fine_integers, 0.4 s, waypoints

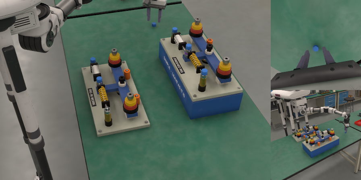R 880 205 842, -1 0 -100, -71 70 1, 44. Base. Camera 4 -1168 1837, 36 65 -67, 87 -49 -1
87992,20463,84249,12064,-28934,-48,4391,0,0,0

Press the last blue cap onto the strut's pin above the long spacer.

88032,20493,83925,12082,-28968,-41,4391,7,-8,-1
